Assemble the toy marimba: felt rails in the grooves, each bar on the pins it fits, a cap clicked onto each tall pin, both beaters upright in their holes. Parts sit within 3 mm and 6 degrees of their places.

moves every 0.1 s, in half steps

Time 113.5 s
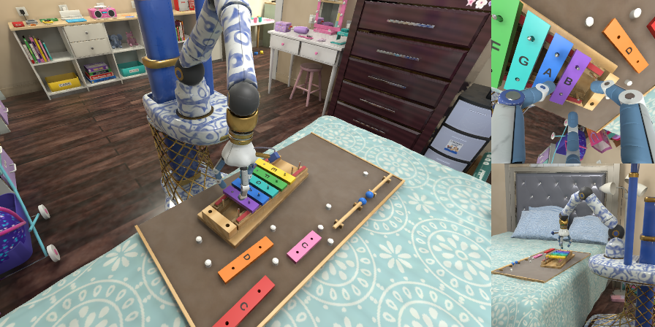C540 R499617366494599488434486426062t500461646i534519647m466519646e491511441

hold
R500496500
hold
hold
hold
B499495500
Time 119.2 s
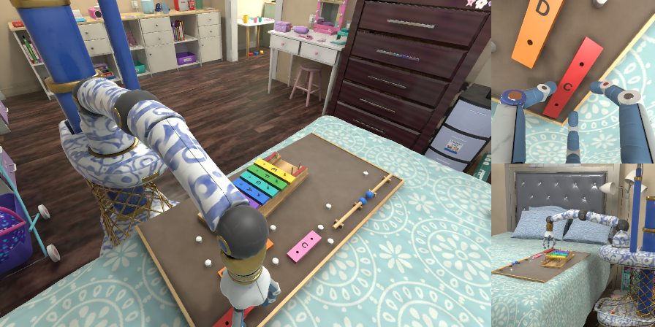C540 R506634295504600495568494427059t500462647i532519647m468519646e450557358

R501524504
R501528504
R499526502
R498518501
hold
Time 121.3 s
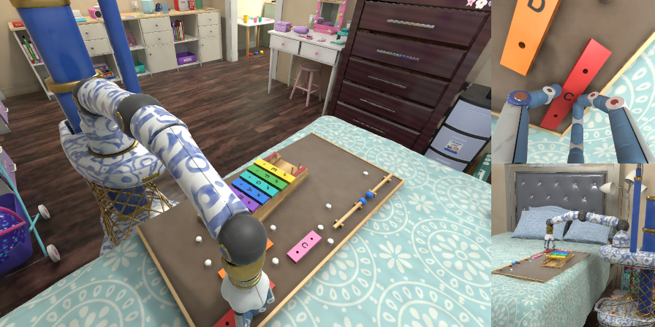C540 R506640296504600495568494427022t500471646i506513640m494513640e451559358

Rt500512497i505493501m495493501
Rt500509498i508495502m492495502
Rt500507499i510496503m491496503
Rt500505499i509498503m491498503
Rt500504499i508499503m492499503
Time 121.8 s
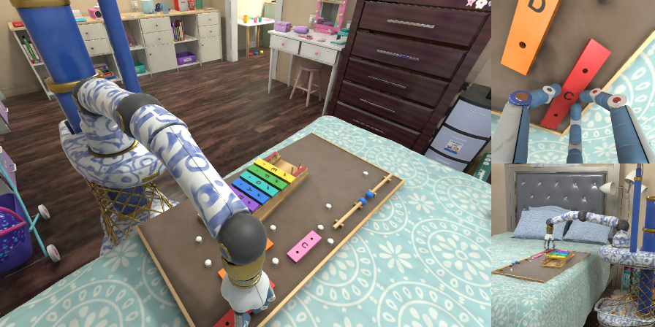C540 R506640296504600495568493427028t500470647i513513643m487513643e451559358

Rt500502499i507500502m493500502
Rt500503499i508499502m493499502
Rm493500502
Rt500506498i502498500m498498500
R500500500t500509497i496495498m504495498
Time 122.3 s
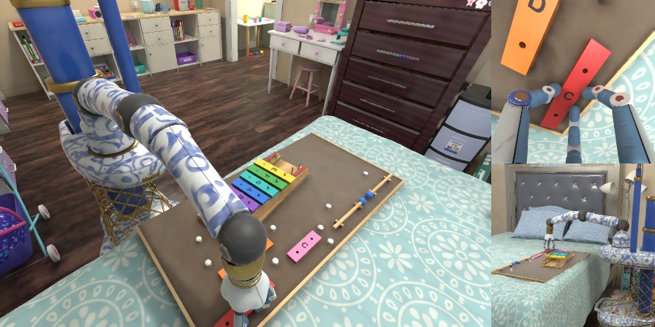C540 R506640296504600495567494426035t500470647i519513645m481514645e451559358

R500492500t500512496i492493496m508493496
R500478500t500513496i491492496m509492496
R500464500t500512496
R500454500t500511496i495493497m505493497
R500456500t500509497i499494498m501494498
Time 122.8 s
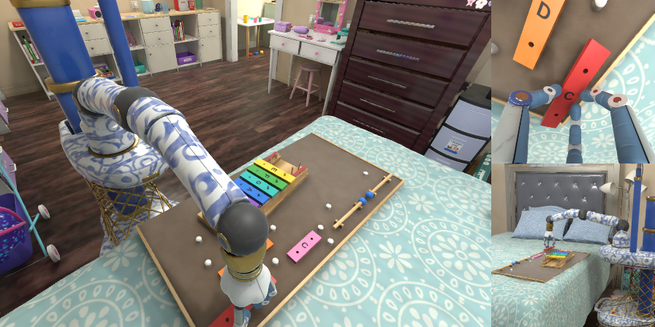C540 R506633296504600495567493426028t500472646i514513644m486513644e450556359

R500468500t500506498i502496500m498496500
R498482499t500505499i504497501m496497501
Rt500504499i505498501m495498501
Ri505498501m495498501
Rt500503499i504498501
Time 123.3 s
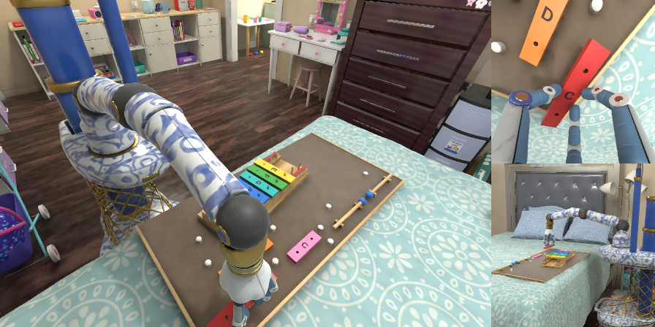C540 R506629296504600495567494426033t500471647i518514645m482514645e450554359

Rt500504499i502498500
Rt500505498i499496499m501496499 B497505500
Rt500506498i497496499m502496499 B490513500
Rt500507498i496495498m504495498 B483522500
Rt500508498i495494498m505495498 B479529501
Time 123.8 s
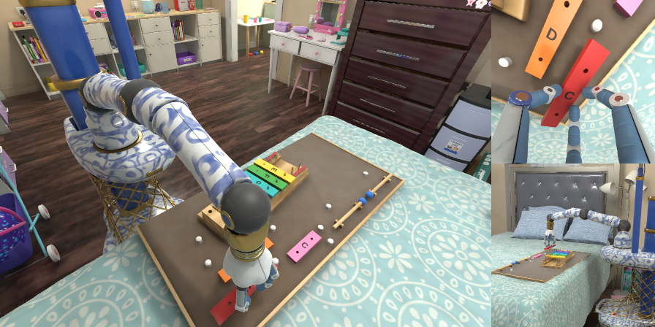C540 R508629304504600495568494427034t500472646i519513646m481513645e451554365

B477532501
Rt500507498i496495498m504495498 B478532501
Rt500506498i499496499m501496499 B480528500
Rt500505499i501497500m499497500 B485521500
Rt500504499i502498500m498498500 B491512500
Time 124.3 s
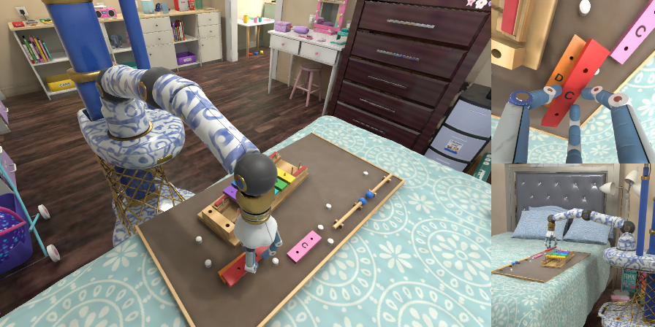C540 R512629321504600495568493427032t500471647i517513646m483513645e455554383

Rt500503499i503498500m497498500 B498508500
Ri503499500m497498500 B504515500
Rt500502499i503499500m497499500 B508529500
Rt500503499m498498500 B511543500
Rt500505499i498496499m502497499 B514552500
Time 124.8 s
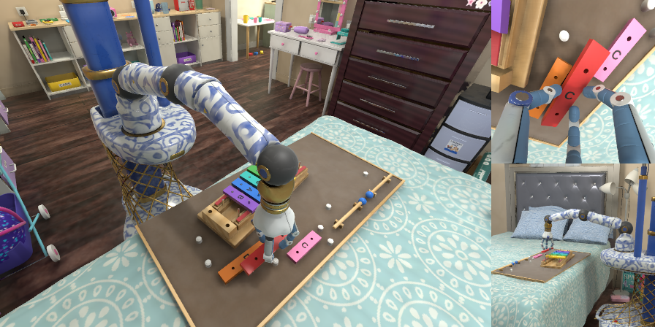C540 R524629328504600495568494427036t500472647i521514646m479514646e465554390

Rt500508498i494494498m506494498 B515556500
Rt500509497i491493496m508493497 B515556500
Ri493494497m507494497 B514551500
R500498500t500507498i497495498m503495498 B512542500
Rt500505498i500496499m500496499 B508530500
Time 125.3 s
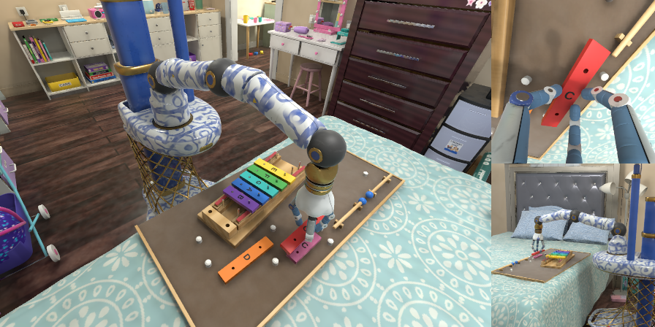C540 R548629341504600495568494427031t500472647i517514645m483514645e490554403

Rt500503499i502497500m498497500 B504515500
R496498499501500498500t500503499i503498500m497498500
Rt500503500i504498501m496498501
hold
Rt500504499i501498500m499498500
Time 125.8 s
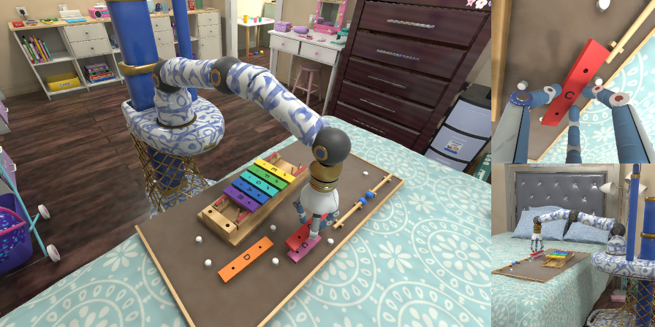C540 R550629342505600495568493427035t500471647i520514646m480514646e493553404

Rt500503499i501498500
Rm499499500
Rt500502499i501499500
R500500500
Ri502499500m499499500
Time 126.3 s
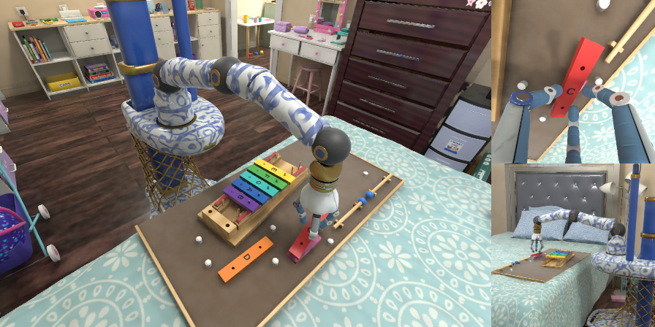C540 R550629342505600495568493427035t500473646i521513646m479513646e493553404

Rt500501500i502500500m498500500
hold
hold
R499482502500502500500
R499464510500506500500
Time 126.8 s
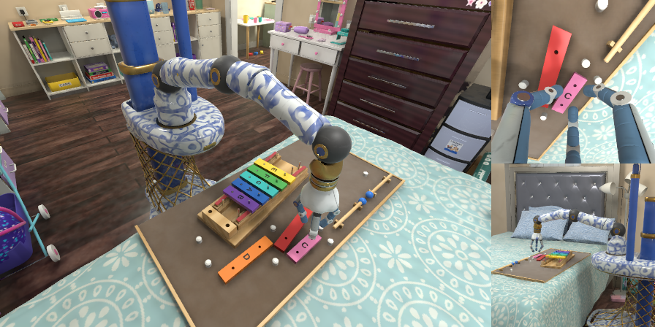C540 R550628342505600495567493426037t500474646i523513646m477513646e493553404

R497452536499520502500
R493450566499538504500
R491460589499550504500
R489476596499556504500
R489490594497560505500
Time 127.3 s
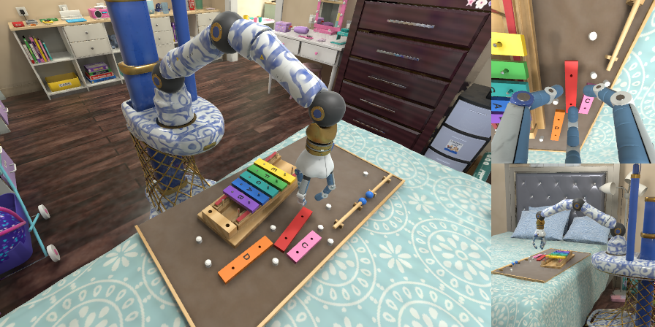C540 R548618361501600493533493406037t500474646i523513646m477513646e493531419

R490496593497560505500
R491498589497560505500
R491498587495560505500
R491500587495558503500
R490500591493558502500
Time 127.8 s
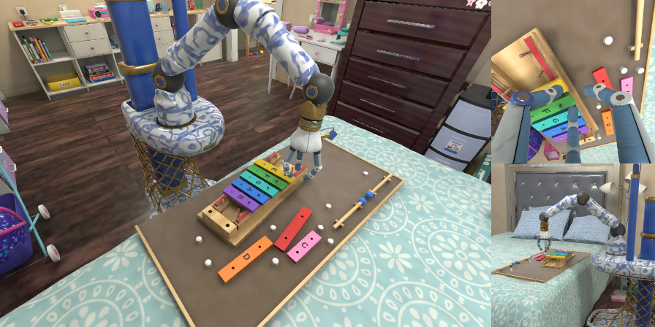C540 R546617384494599490480489403037t500474646i523513646m477513646e495520438

R491500595493560502500
R491498597493558502500
R491500595493552502500
R491502589493544502500
R494508569495532503500
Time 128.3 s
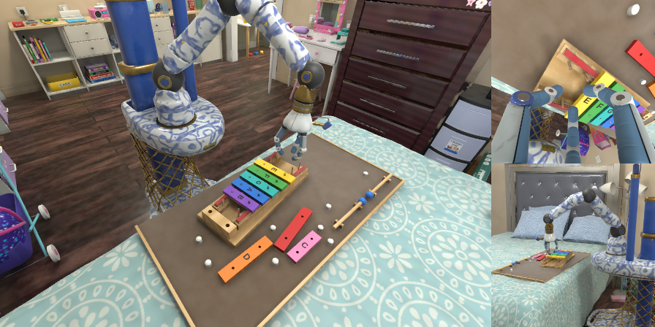C540 R543618409489598487439483423037t500474646i523513646m477513646e494515457

R495512542498518501500
R497510518
R498504506500502500500
hold
hold
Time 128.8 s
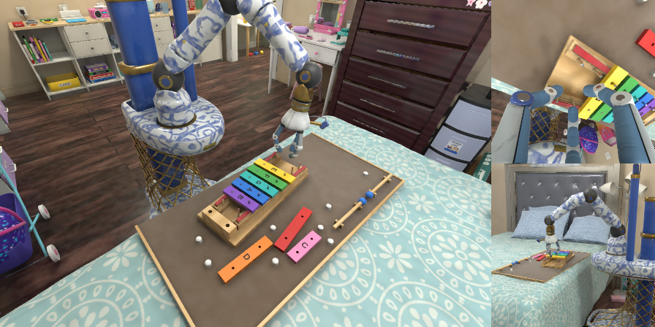C540 R543619413488598487435482427037t500474646i523513646m477513646e494515461

R494498484500498500500t500497500i503502500m497502500
R485500463502494501500t500491500i508504500m492505500
R473500437504486501500t500487500i511506500m489507500
R464500416506476502500i509505500
R458498400508464500500
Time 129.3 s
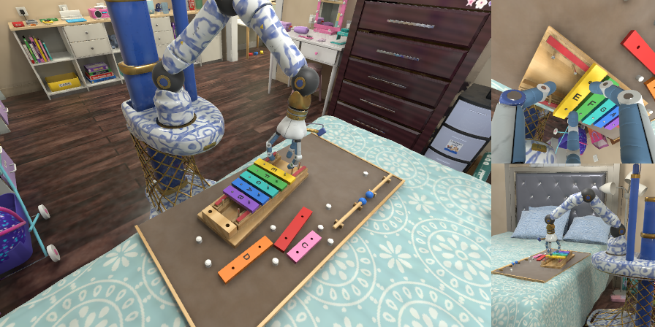C540 R537619398488599488445484418061t500461647i533519646m467519646e494514454

R455498391508456500500
R453500390508452500500m499500500
R451500390508450500500
R453500388509446498500
R451498388509442498500
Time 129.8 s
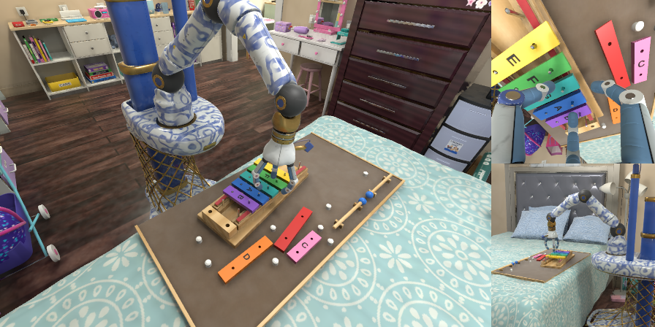C540 R526619372492599492483491402063t500460647i534520646m466520646e488516432

R453498388509442496500
R451500388509442496500
R454502386507444496500
R453504388505446495500
R453512390505450495500
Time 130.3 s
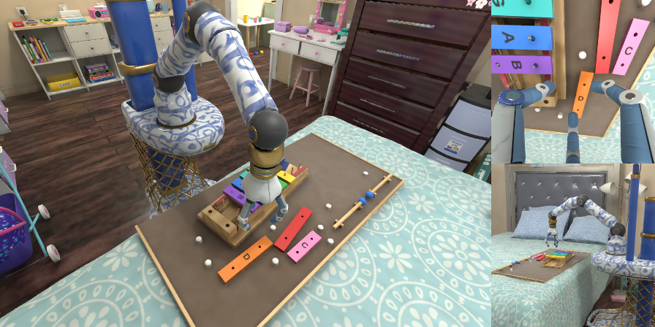C540 R513620342497600497533498406063t500460647i534520646m466520646e479525410

R454524393505452497500
R462544409503458497500
R471560430501466496500
R484558460501478496500
R494546484499488498500
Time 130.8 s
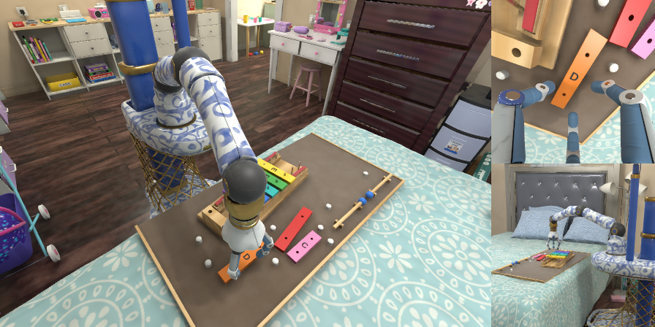C540 R504632321500600501564501423063t500460646i534520646m466520646e473545392

R501526498
hold
R502500501500500500500
R500498500
hold
hold
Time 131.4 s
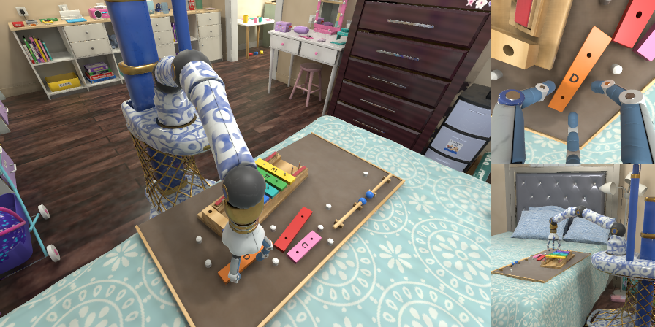C540 R504634321500600500565500424063t500460646i534520646m466520646e473546392

hold
hold
R501500502
hold
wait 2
R496510499
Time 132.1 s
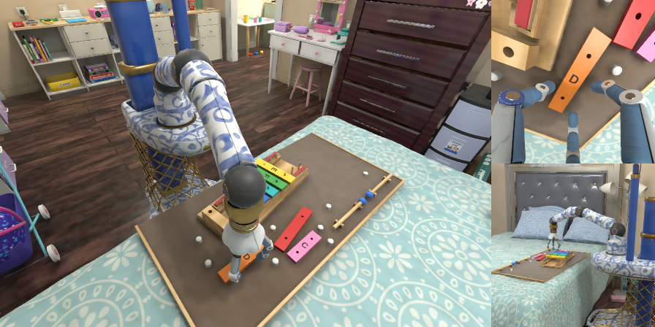C540 R504634321500600500565500424063t500460646i534520646m466520646e473546392

R494522498499500498500
R496530499
R498528501
R499518502
hold
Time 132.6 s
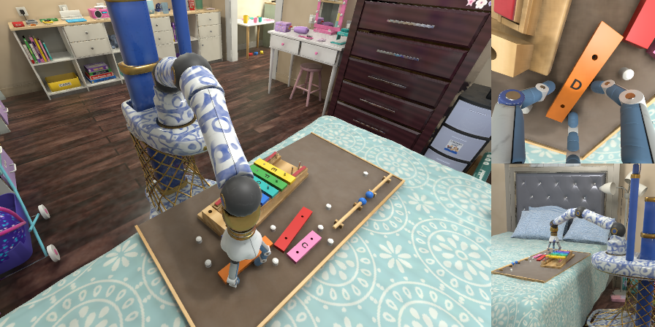C540 R503641321501600500565499424063t500460646i534520646m466520646e472548391

hold
Rt500511500i495497500m505497500
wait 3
Rt500502500
Rt500503500
Rt500504500
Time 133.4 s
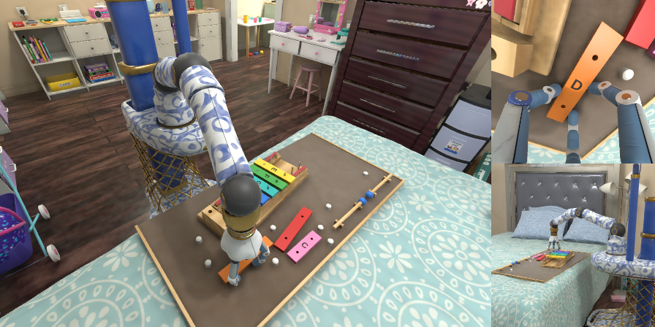C540 R503641321501600499565499424049t500471647i530517646m470517646e472548391

Rt500505499m502499500
hold
Rm502497501
Rt500502498i499498500
Rm502495500
Rt500506498
